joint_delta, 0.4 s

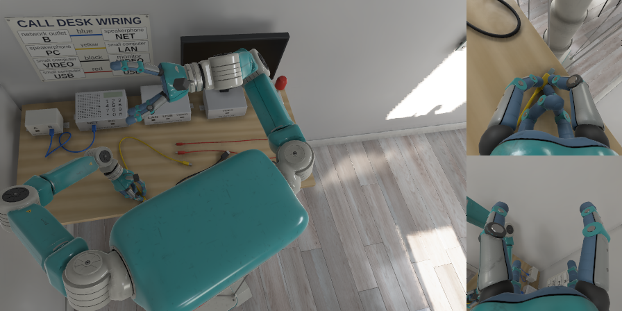R joints 84 30 -20 128 66 -64 134, 304 51 630, 27 96 -7, 96 -27 -4, 126, tips 0 -73 123, 72 0 123, 0 72 123, -72 0 123. L joints 64 34 -92 84 -62 65 -141, 309 86 18, -58 -32 -75, -81 25 53, 0, tips 0 17 123, 11 0 123, 0 17 79, -6 0 123. Torso joints 484. Base. Camera -116 159 1196, 30 -35 -89, -54 -83 15

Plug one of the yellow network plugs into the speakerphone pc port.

L557450455487474533624500t500500500i492500496m500500500r508500496 B500500500
